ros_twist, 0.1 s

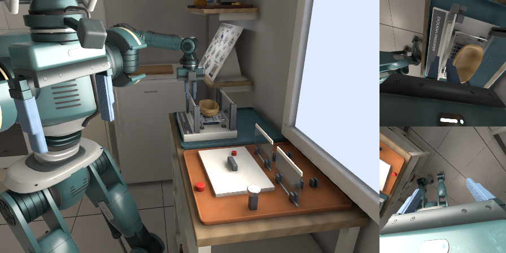R 356 -217 342, 0 0 -100, 0 -100 0, 110. L 121 529 145, 0 0 -100, 79 62 0, 18. Base. Camera 683 -456 501, -46 79 -40, 87 49 -2

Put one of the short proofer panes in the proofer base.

right_twist: {linear: {x: 0.000, y: 0.000, z: 0.000}, angular: {x: 0.00, y: 0.00, z: 0.00}}
right_gripper: {position: 0.110}
left_twist: {linear: {x: 0.060, y: -0.035, z: 0.109}, angular: {x: 0.00, y: 0.00, z: 0.00}}
left_gripper: {position: 0.018}
cmd_vel: {linear: {x: 0.000, y: 0.000}, angular: {z: 0.00}}
